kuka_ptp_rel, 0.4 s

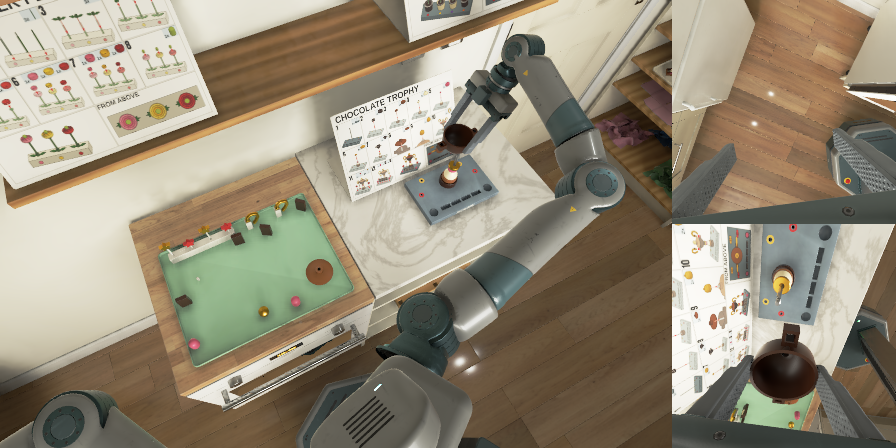R joints 65 118 -57 78 -57 103 -88, 222 -764 1176, 20 33 -92, -85 53 1, 80. L joints 100 -6 90 91 80 91 95, 559 554 1072, 0 0 -100, 0 -100 0, 128. Torso joints 733. Base. Camera 119 8 2063, 25 -38 -89, -85 -52 -2

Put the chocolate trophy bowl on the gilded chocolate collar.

R: PTP_REL {A1 -7.99, A2 -1.31, A3 -0.77, A4 -10.03, A5 2.79, A6 -1.78, A7 -9.72}
R: GRIP(73.1)
L: PTP_REL {A1 0.03, A2 0.08, A3 0.01, A4 0.06, A5 0.01, A6 0.00, A7 -0.14}
